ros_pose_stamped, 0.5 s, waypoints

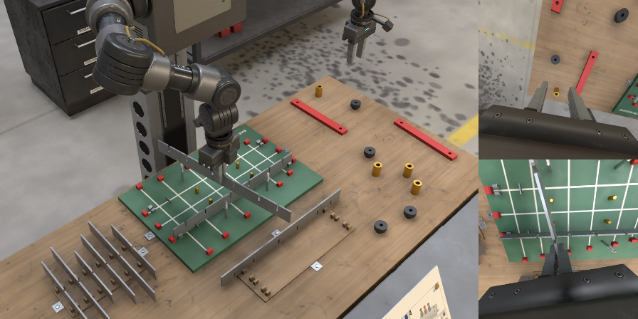R 465 -256 133, 0 0 -100, -14 99 0, 4. L 419 381 200, 0 0 -100, 0 -100 0, 40. Base. Camera 1211 -936 1124, -52 52 -68, 71 71 1
right_pose: {position: {x: 0.4649, y: -0.2555, z: 0.1333}, orientation: {x: 0.071, y: -0.997, z: 0.001, w: 0.000}}
right_gripper: {position: 0.0039}
left_pose: {position: {x: 0.4189, y: 0.3813, z: 0.2001}, orientation: {x: 1.000, y: 0.001, z: 0.000, w: 0.001}}
left_gripper: {position: 0.0401}
base: {forward: 0.0000, left: 0.0000, turn_left: 0.000}

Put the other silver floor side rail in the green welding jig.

right_pose: {position: {x: 0.4129, y: -0.2274, z: 0.1348}, orientation: {x: 0.368, y: -0.930, z: -0.001, w: 0.003}}
right_gripper: {position: 0.0000}
left_pose: {position: {x: 0.4186, y: 0.3815, z: 0.2003}, orientation: {x: 1.000, y: 0.000, z: 0.000, w: 0.001}}
base: {forward: 0.0001, left: 0.0000, turn_left: 0.000}
